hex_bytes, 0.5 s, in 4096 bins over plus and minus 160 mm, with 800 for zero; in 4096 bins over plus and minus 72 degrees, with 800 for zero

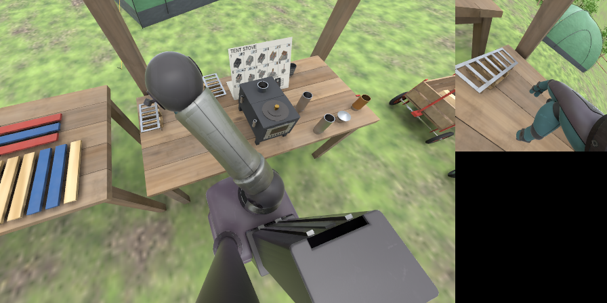R -280 634 560, 1 100 0, -43 0 90, 86, tips 15 -4 124, 24 97 125, 6 97 125, -10 40 66, -21 39 59. Base. Camera 802, 0 90 44, 100 0 0

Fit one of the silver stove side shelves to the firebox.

D40AD291A8038088961B9800800800800800800800800800800800800800800800800800800
